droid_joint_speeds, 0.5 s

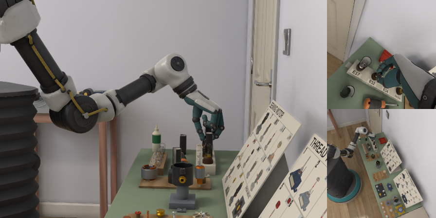R joints 35 -1 83 -28 -84 43, 592 -293 70, 0 0 -100, 69 -73 0, 9, tips 16 35 124, 24 59 126, 6 59 125, -10 40 62, -21 39 56. Torso joints 249. Base. Camera -418 -1202 357, 67 73 -15, 74 -68 1

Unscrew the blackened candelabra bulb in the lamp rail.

[-0.08, 0.51, 0.28, 1.58, 0.09, -1.70, 1.00, 0.000, 0.002, 0.001, 0.000, 0.000, 0.000, 0.000, 0.000, 0.000, 0.000, 0.000, -0.006, -0.001, 0.000, -0.005, 0.000, 0.000, 0.000, 0.000]
